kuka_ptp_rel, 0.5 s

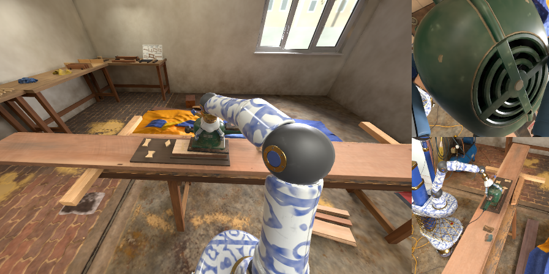R joints 1 16 26 92 -25 49 96, 600 145 228, 49 -2 -87, 41 -88 25, 139, tips 0 -79 146, 74 41 142, -60 33 148. Torso joints 355. Base. Head 1 39. Camera 26 154 661, 77 2 -63, 2 -100 0

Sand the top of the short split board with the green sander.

PTP_REL {A1 2.29, A2 -1.23, A3 -0.32, A4 0.69, A5 2.27, A6 -0.44, A7 -3.54}
GRIP(124.7)
SET_thumb({thumb_x 0.0, thumb_y -1.2, thumb_z 0.2})
SET_index({index_x -0.6, index_y 1.7, index_z 0.3})
SET_middle({middle_x 1.2, middle_y -0.7, middle_z 0.1})
SET_base({forward -0.1, left 0.2, turn_left -0.01})
